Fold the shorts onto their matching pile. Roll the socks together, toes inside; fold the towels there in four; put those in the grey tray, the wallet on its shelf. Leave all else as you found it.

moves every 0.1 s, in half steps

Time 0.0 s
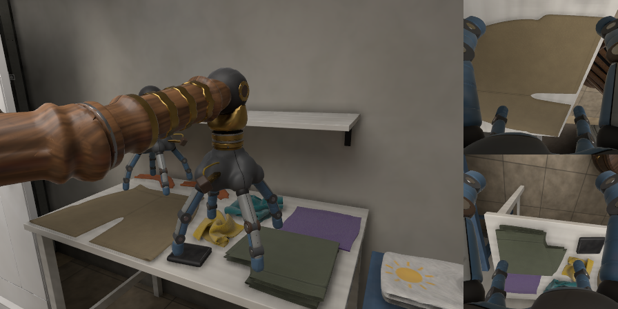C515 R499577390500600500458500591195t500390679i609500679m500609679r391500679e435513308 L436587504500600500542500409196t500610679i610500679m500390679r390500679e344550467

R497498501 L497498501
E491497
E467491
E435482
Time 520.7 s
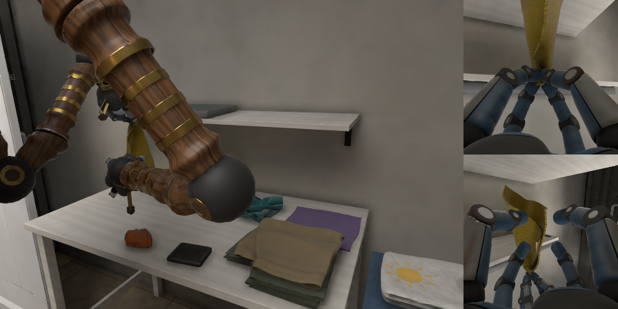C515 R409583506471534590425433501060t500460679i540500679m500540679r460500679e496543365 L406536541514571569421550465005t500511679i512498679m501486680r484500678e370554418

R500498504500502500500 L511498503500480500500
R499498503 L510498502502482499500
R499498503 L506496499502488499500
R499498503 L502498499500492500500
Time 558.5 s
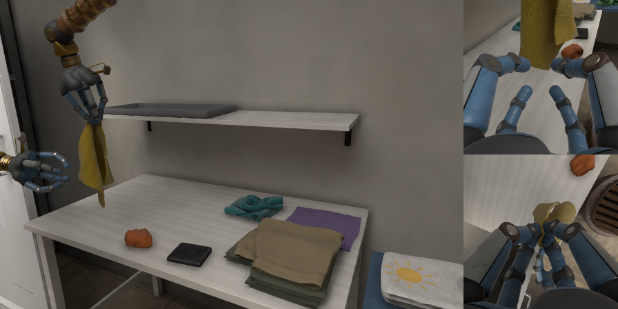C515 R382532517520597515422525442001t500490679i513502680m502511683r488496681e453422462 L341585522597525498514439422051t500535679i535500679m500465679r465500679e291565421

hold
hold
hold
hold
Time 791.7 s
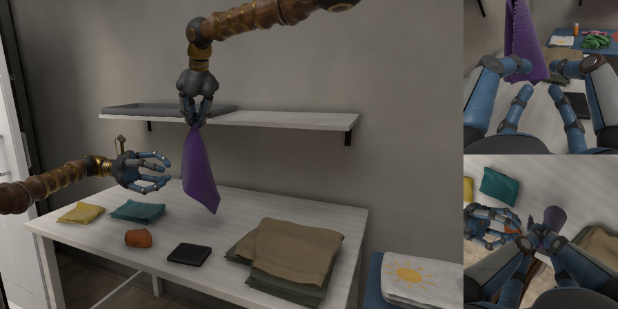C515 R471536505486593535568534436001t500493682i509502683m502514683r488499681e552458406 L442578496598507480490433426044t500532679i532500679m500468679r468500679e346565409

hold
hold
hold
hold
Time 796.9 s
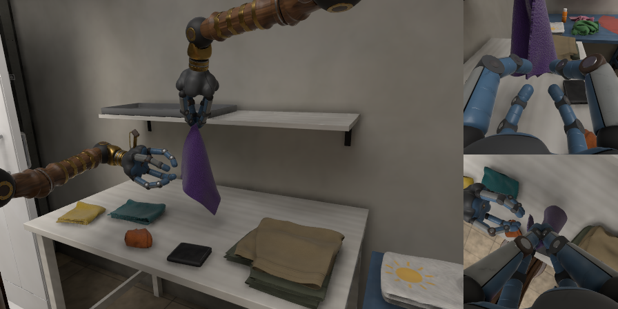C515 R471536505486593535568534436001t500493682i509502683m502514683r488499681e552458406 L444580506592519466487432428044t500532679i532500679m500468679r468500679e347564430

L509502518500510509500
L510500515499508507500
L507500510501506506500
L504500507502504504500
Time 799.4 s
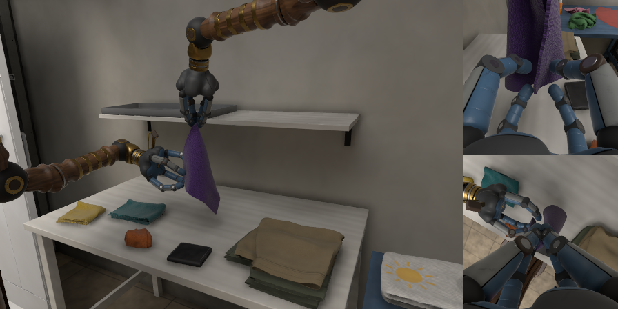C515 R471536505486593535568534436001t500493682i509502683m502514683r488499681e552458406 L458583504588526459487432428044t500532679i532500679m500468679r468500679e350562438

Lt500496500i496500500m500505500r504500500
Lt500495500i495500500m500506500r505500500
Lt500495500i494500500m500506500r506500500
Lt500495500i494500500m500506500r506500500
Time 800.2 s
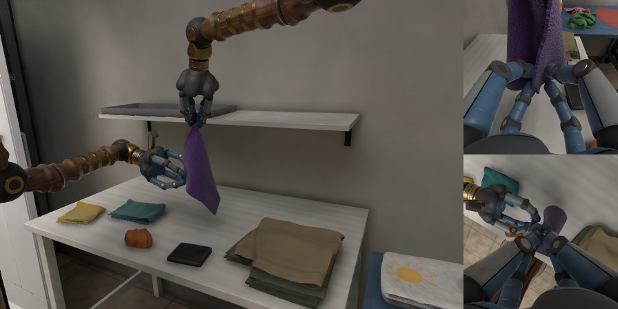C515 R471536505486593535568534436001t500493682i509502683m502514683r488499681e552458406 L458583504588526459487432428021t500521679i521500679m500480679r479500679e350562438

Lt500495500i496500500m500505500
Lt500495500i495500500m500505500r505500500
Lt500495500i495500500m500506500r506500500
Lt500495500i495500500m500506500r506500500
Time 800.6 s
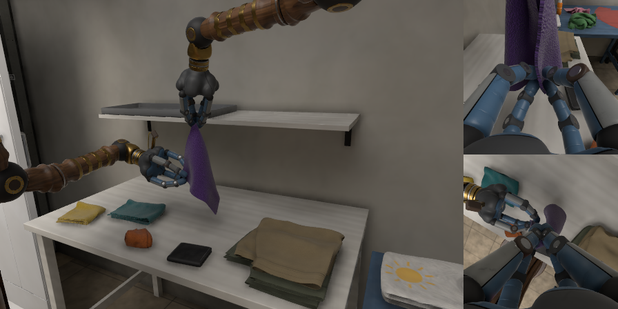C515 R471536505486593535568534436001t500493682i509502683m502514683r488499681e552458406 L458583504588526459487432428011t500516680i516500679m500485680r484501680e350562438

Lt500494499i494500499m500507499r507499499
Lt500493499i492501499m499509499r509499498
Lt500492498i497501498m499510499r510499499
Lt500496498i494502498m498507497
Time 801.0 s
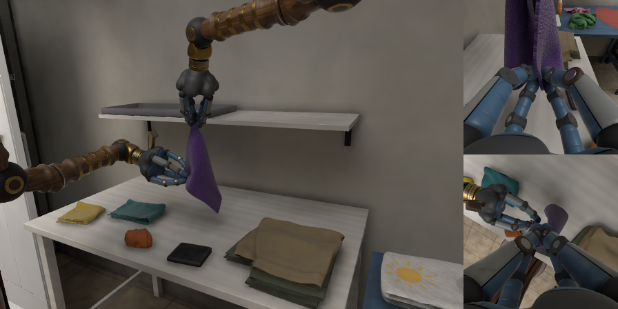C515 R471536505486593535568534436001t500493682i509502683m502514683r488499681e552458406 L458583504588526459487432428006t500513681i516498682m502488683r486502682e350562438

Lt500488494i484502492m498517491r516498491
Lt500483491i475503487m498526485r524497484
Lt500480488i471503482m497531481r529497480
Lt500480488r528497481
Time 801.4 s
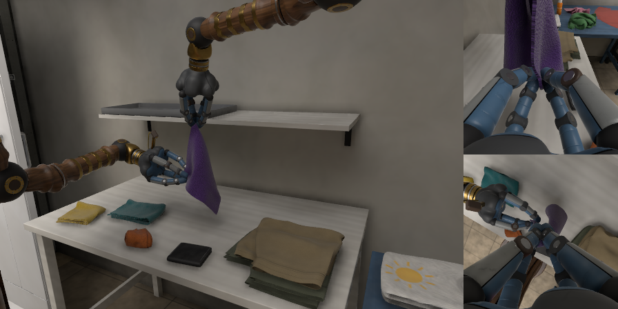C515 R471536505486593535568534436001t500493682i509502683m502514683r488499681e552458406 L458583504588526459487432428002t500512681i514496681m503490682r488503682e350562438

Li471504482m497530482
hold
hold
hold
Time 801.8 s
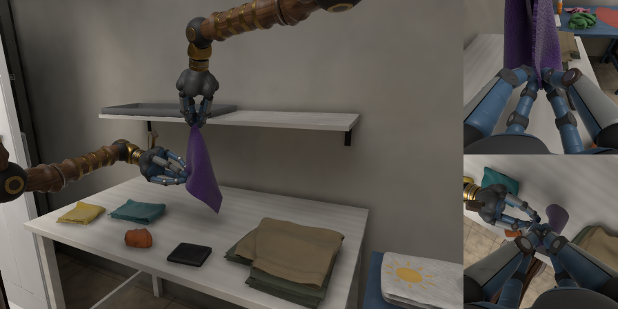C515 R471536505486593535568534436001t500493682i509502683m502514683r488499681e552458406 L458583504588526459487432428002t500512681i515497681m502490682r488504682e350562438

hold
Li471503482
hold
hold
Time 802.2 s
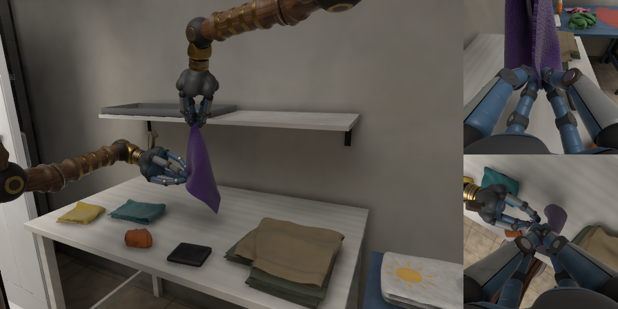C515 R471536505486593535568534436001t500493682i509502683m502514683r488499681e552458406 L458583504588526459487432428002t500512681i515497681m502490682r488504682e350562438

hold
hold
hold
hold
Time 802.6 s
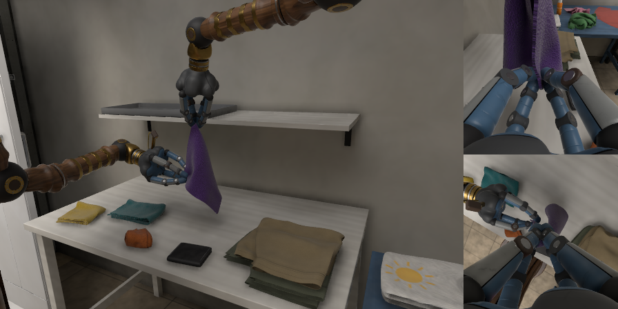C515 R471536505486593535568534436001t500493682i509502683m502514683r488499681e552458406 L458583504588526459487432428002t500512681i515497681m502490682r488504682e350562438

hold
hold
hold
hold
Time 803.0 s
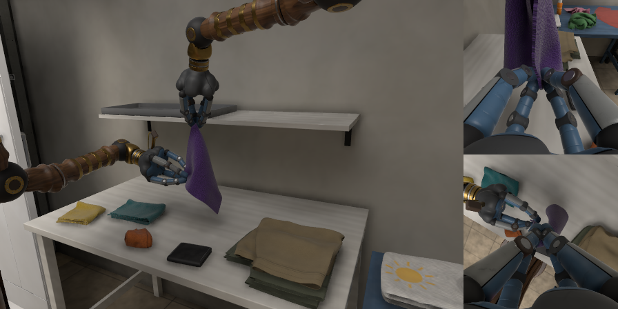C515 R471536505486593535568534436001t500493682i509502683m502514683r488499681e552458406 L458583504588526459487432428002t500512681i515497681m502490682r488504682e350562438

hold
hold
hold
hold
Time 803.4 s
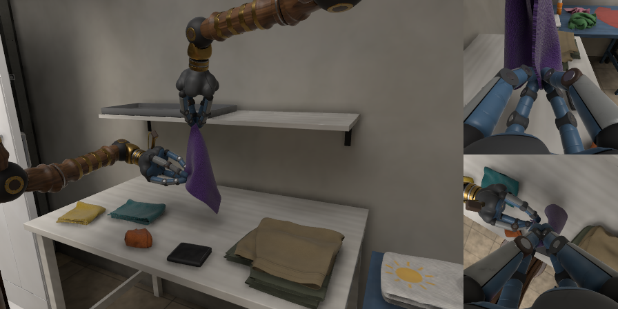C515 R471536505486593535568534436001t500493682i509502683m502514683r488499681e552458406 L458583504588526459487432428002t500512681i515497681m502490682r488504682e350562438

hold
hold
hold
hold
R500500496500504500500 L494498501501500502500
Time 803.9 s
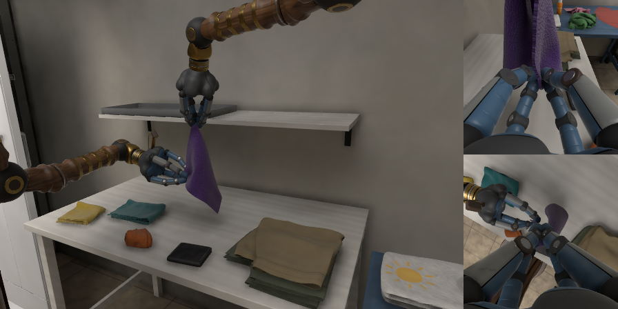C515 R471536505486593535568534435001t500493682i509502683m502514683r488499681e552458406 L458583504588526459487432428002t500512681i515497681m502490682r488504682e350562438

R502500495501510502500 L489496501505498504500
R503502492501516502500 L488492502505498506500
R504504491499520503500 L484490504506498508500
R506506490500522504500 L482490505509498509500
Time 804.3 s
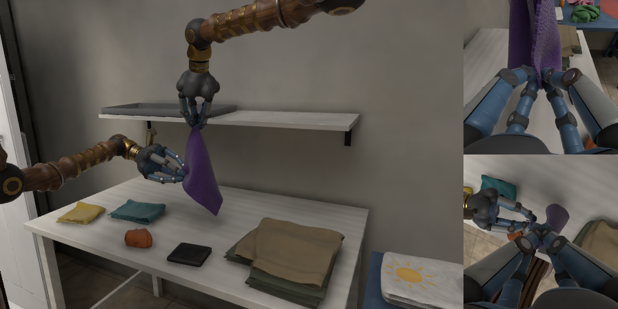C515 R473537504489592536558536427001t500493682i509502683m502514683r488499681e553460404 L455582505587532462492435425002t500512681i515497681m502490682r488504682e350562437

R506506490502522504500 L484492504509498509500
R507506492501522502500 L484492504507498510500
R505506493500522504500 L484490504507498510500
R504506491500522504500 L486490503509498509500
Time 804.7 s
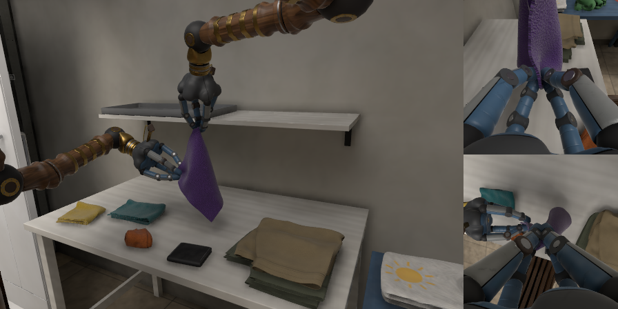C515 R474538502491592538546538420001t500493682i509502683m502514683r488499681e554463402 L452581506585540466497438421002t500512681i515497681m502490682r488504682e349563435

R504506491499524503500 L486490503509498509500
R504508491499524503500 L486490503509498509500
R503508492502522504500 L486492503507498510500
R503508492502522504500 L486492503507500510500
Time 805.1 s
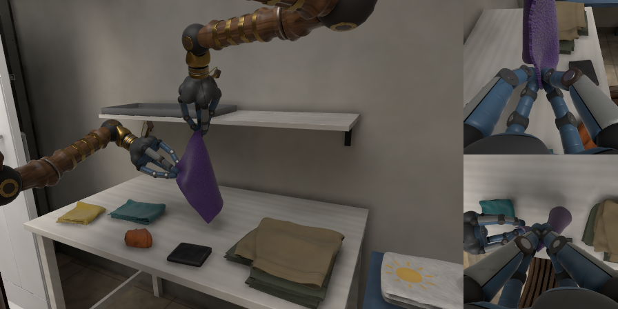C515 R476540501496592540530539413001t500493682i509502683m502513683r488500681e554467401 L449580507582548470503444417002t500512681i514497681m502490682r488504682e349563434

R504508491499522503500 L488490502509500509500
R505508493499522503500 L488490502510498511500
R505508493500522504500 L488492502507498510500
R504508491500522504500 L489490501507498510500
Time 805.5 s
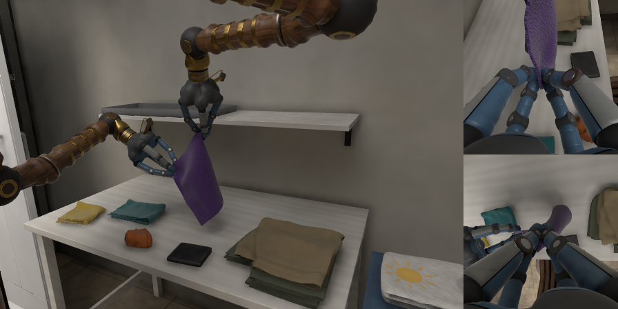C515 R478543499500592540511540409001t500493682i509502683m502513683r488500681e553471400 L446578509578557475508450414002t500512681i514496681m502490682r488504682e349563434

R504510491499522503500 L489490501509498509500
R503510492499522503500 L489492501509498509500
R503508494502522504500 L489492501507498510500
R503508492502522504500 L491490500507498510500
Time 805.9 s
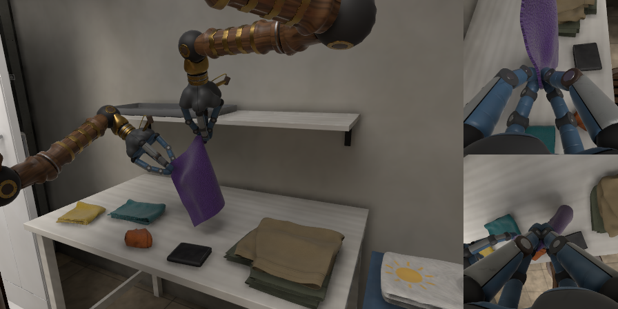C515 R479545498504592540494540409001t500493682i509502683m502513683r488500681e553476399 L444576509574564480513457411002t500512681i514496681m502490683r488504682e349563433

R503510492499522503500 L494490501509498509500
R501510493499522503500 L494492501509498509500
R501510493500524504500 L493492499509498509500
R501510493500524504500 L493492499507498510500
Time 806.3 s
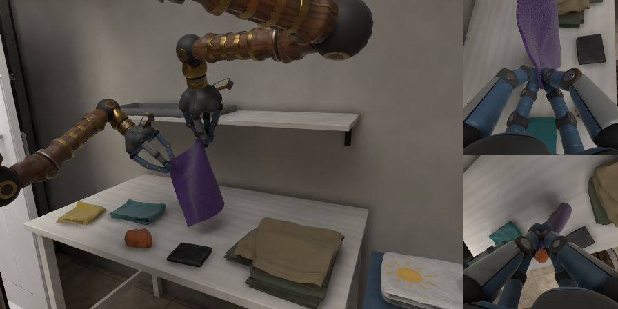C515 R480548497508592539476539411001t500493682i509502683m503513683r488500681e552480399 L443575510570570486517464408002t500512681i514496681m502490683r488504682e349563433

R503510494501522502500 L493490499507498510500
R503512494501522502500 L494490501510498511500
R503512492500522504500 L494492501510498511500
R501512493500522504500 L494492501509498509500
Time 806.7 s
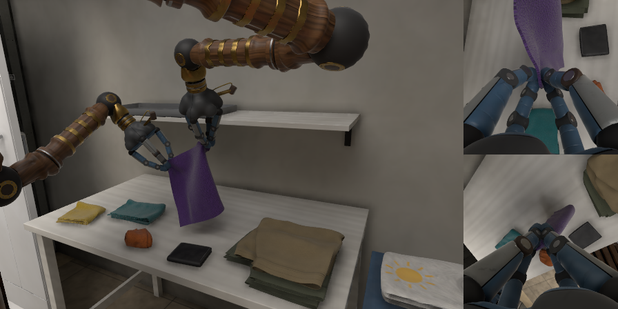C515 R482550495511592538463539416001t500493682i509502683m503513683r488500681e550485399 L442574510565575491521471407002t500512681i514496681m502490683r488504682e350563433

R502512495499522503500 L495492498509498509500
R501512493499522503500 L495492498507498510500
R503512492502522504500 L496492500507498510500
R502514495502522504500 L496490500509498509500
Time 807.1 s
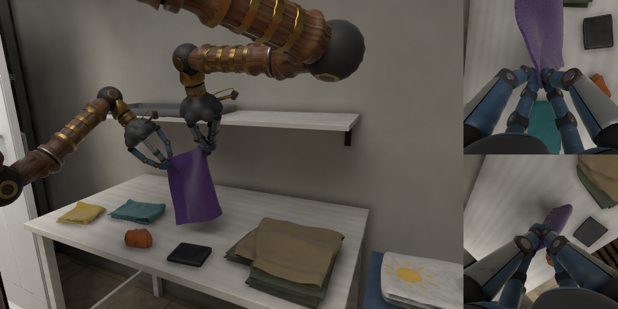C515 R483554494515592536446538425001t500493682i509502683m503513683r488500681e549490398 L441572511559581498525479405002t500511680i514496681m502490683r488504682e350563433

R502514495499522503500 L495490498509498509500
R501514493499522503500 L493492499507498510500
R501514493500522504500 L496492500507498510500
R502514495500524504500 L497492499509498509500
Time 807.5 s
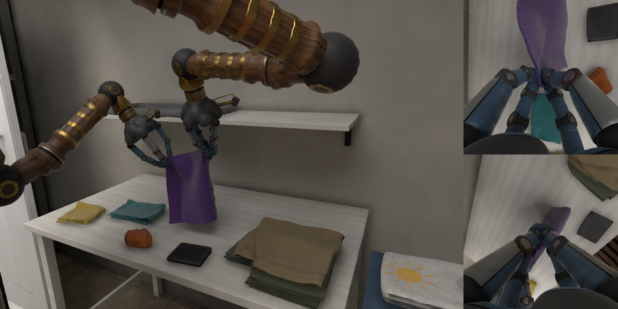C515 R484557493517593533434536434001t500493682i509502683m503513683r488500681e547495398 L440571511554584503527486405002t500511680i514496681m502490683r488504682e351563434

R502514495500524504500 L496492497509498509500
R501516493501522502500 L495492498509498509500
R501516493501522502500 L496492500509498509500
R499516494500522504500 L497492499508498511500
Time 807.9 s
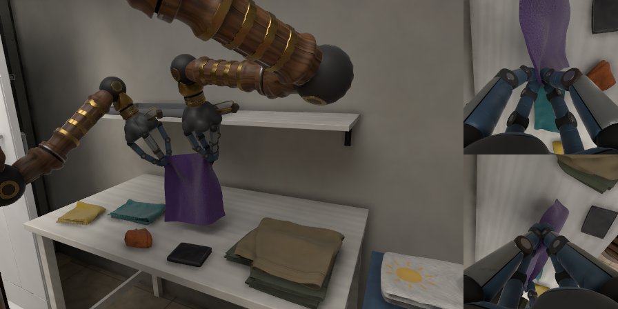C515 R485561492520593529421533448001t500493682i509502683m503513683r488500681e544501398 L439570512547588510529495405002t500511680i514496681m502490683r488504682e352563434

R500516496500522504500 L496492497508498511500
R502516495499522503500 L497492499509496509500
R502516495499522503500 L497492499509496509500
R499514494502520504500 L498492496506498508500
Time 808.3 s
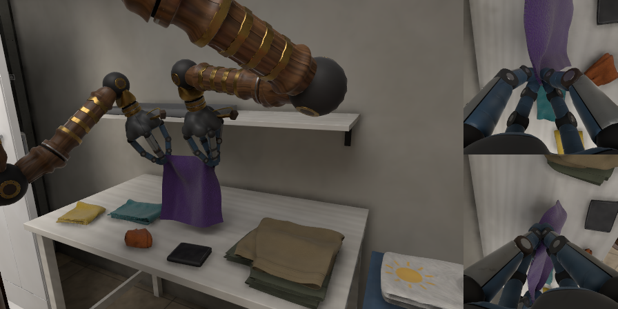C515 R485565491522594526412530462001t500493682i509502683m503513682r488500681e541506398 L439568512540590517532504405002t500511680i514496681m501490683r488504682e353563435

R497512495501516502500 L498494496506500508500
R498508496501512502500 L499496498505500506500
R499506498501510502500 L497496499504498503500
hold
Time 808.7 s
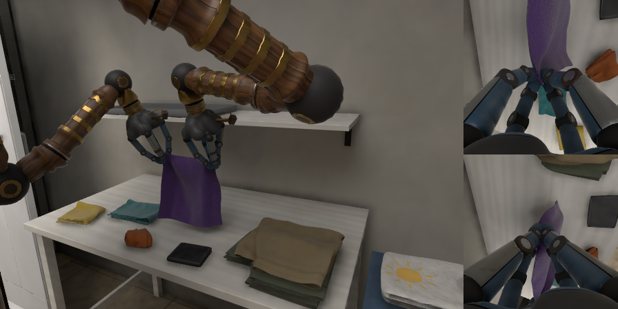C515 R486567490522594524409529471001t500493682i509501683m503513682r488500681e540509397 L439567512537591520532508406002t500511680i514496681m501490683r488504682e354562435

hold
hold
hold
hold
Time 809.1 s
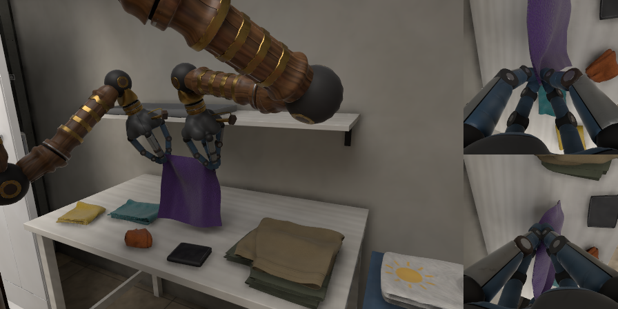C515 R486567490523594524409529471001t500493682i509501683m503513682r488500681e540509397 L439567512537591520532508406002t500511680i514496681m501490683r488504682e354562435

hold
hold
hold
hold
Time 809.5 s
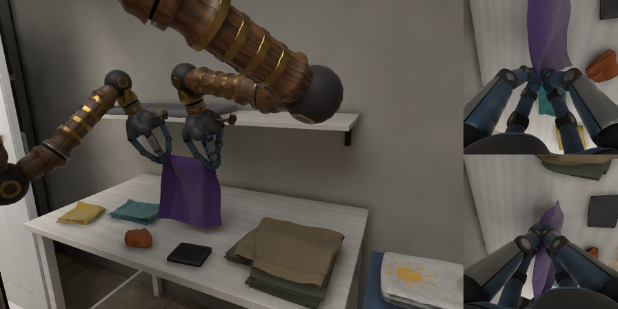C515 R486567490523594524409529471001t500493682i509501683m503513682r488500681e540509397 L439567512537591520532508406002t500511680i514496681m501490683r488504682e354562435

hold
hold
hold
hold
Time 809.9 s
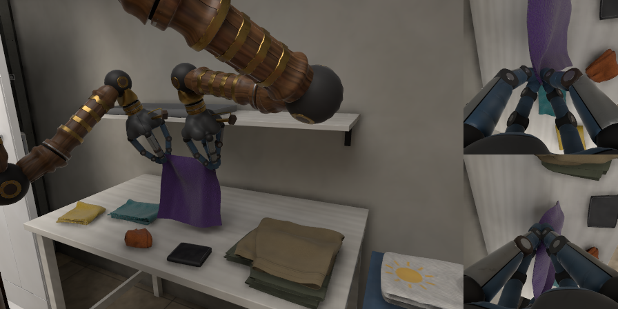C515 R486567490523594524409529470001t500493682i509501683m503513682r488500681e540509397 L439567512537591520532508406002t500511680i514496681m501490683r488504682e354562435

hold
hold
hold
hold
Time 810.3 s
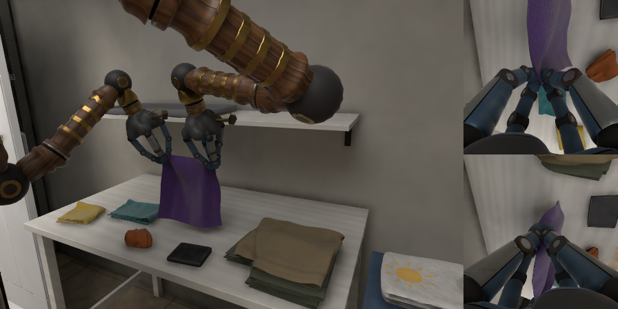C515 R486567490523594524409529470001t500493682i509501683m503513682r488500681e540509397 L439567512537591520532508406002t500511680i514496681m501490683r488504682e354562435

hold
hold
hold
hold
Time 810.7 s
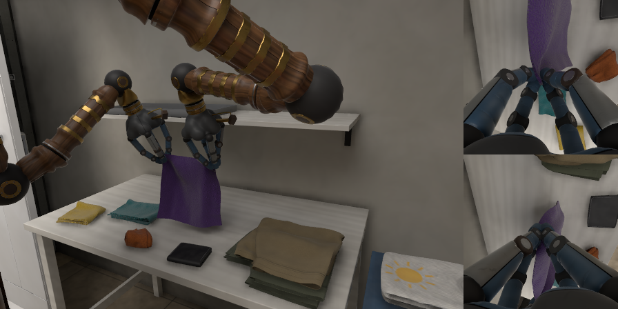C515 R486567490523594524409529470001t500493682i509501683m503513682r488500681e540509397 L439567512537591520532508406002t500511680i514496681m501490683r488504682e354562435

hold
hold
hold
hold
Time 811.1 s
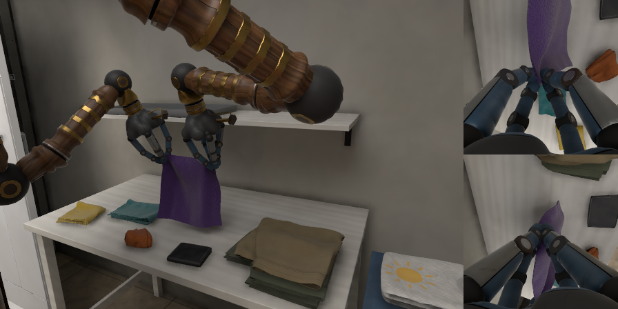C515 R486567490523594524409529470001t500493682i509501683m503513682r488500681e540509397 L439567512537591520532508406002t500511680i514496681m501490683r488504682e354562435

hold
hold
hold
hold
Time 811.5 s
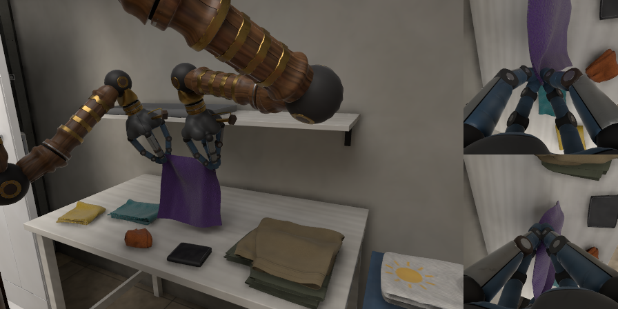C515 R486567490523594524409529470001t500493682i509501683m503513682r488500681e540509397 L439567512537591520532508406002t500511680i514496681m501490683r488504682e354562435

hold
hold
hold
hold
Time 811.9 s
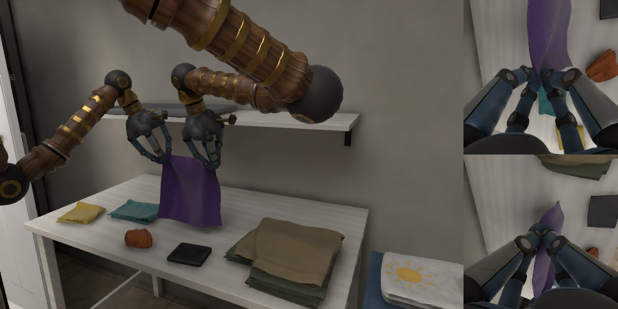C515 R486567490523594524409529470001t500493682i509501683m503513682r488500681e540509397 L439567512537591520532508406002t500511680i514496681m501490683r488504682e354562435

hold
hold
hold
hold
hold
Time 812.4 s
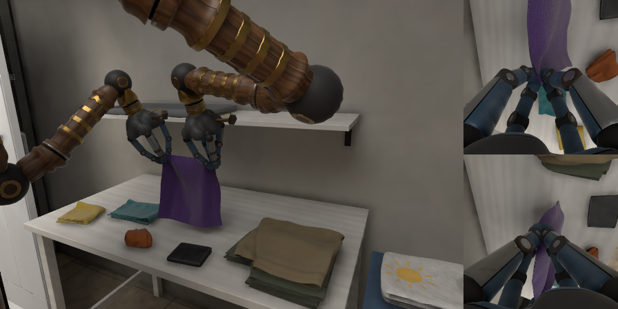C515 R486567490523594524409529470001t500493682i509501683m503513682r488500681e540509397 L439567512537591520532508406002t500511680i514496681m501490683r488504682e354562435

hold
hold
hold
hold
